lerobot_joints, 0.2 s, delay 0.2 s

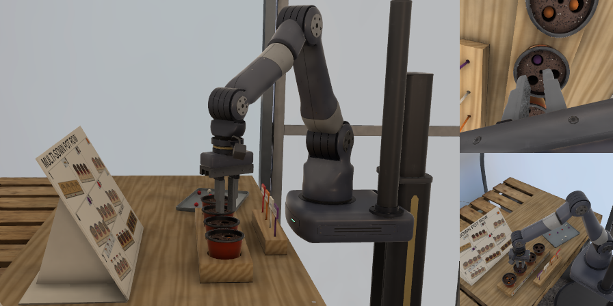R joints -48 37 79 0 63 -71, 389 361 115, 1 0 -100, 88 48 1, 20. Torso joints 514. Base. Camera 501 1541 447, -10 -98 -18, -100 10 2
{"j1.pos": -47.6, "j2.pos": 37.4, "j3.pos": 79.0, "j4.pos": -0.1, "j5.pos": 63.2, "j6.pos": -71.1, "grip.pos": 18, "t1.pos": 514.5, "forward.pos": 0.0, "left.pos": 0.0, "turn_left.pos": 0.0}

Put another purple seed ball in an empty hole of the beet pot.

{"j1.pos": -40.2, "j2.pos": 25.5, "j3.pos": 89.9, "j4.pos": -0.1, "j5.pos": 64.2, "j6.pos": -71.0, "grip.pos": 18, "t1.pos": 514.4, "forward.pos": 0.0, "left.pos": -0.1, "turn_left.pos": 0.0}
